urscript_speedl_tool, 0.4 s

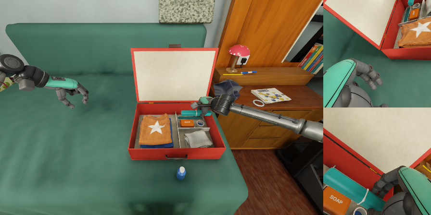R 211 477 481, -1 98 18, -1 -18 98, 22, tips 15 29 124, 24 65 125, 6 65 125, -10 42 56, -22 42 51. L -360 353 412, 0 100 1, -73 0 -69, 34, tips 15 -23 125, 24 -71 125, 7 -72 126, -10 -40 66, -22 -39 59. Base. Head 0 27. Camera 622, 0 68 73, 100 0 0

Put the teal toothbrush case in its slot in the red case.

speedl(in_tool([0.006, 0.080, 0.074, -0.02, 0.00, 0.00]), a=5) # right
rq_move(236) # right
set_thumb([0.000, 0.000, 0.000]) # right
set_index([0.000, 0.000, 0.000]) # right
set_middle([0.000, 0.000, 0.000]) # right
set_ring([0.000, 0.000, 0.000]) # right
set_little([0.000, 0.000, 0.000]) # right
speedl(in_tool([0.000, 0.000, 0.000, 0.00, 0.00, 0.00]), a=5) # left
rq_move(166) # left
set_thumb([0.000, 0.000, 0.000]) # left
set_index([0.000, 0.000, 0.000]) # left
set_middle([0.000, 0.000, 0.000]) # left
set_ring([0.000, 0.000, 0.000]) # left
set_little([0.000, 0.000, 0.000]) # left
set_base([0.000, 0.000, 0.000])
set_head([0.00, 0.00])
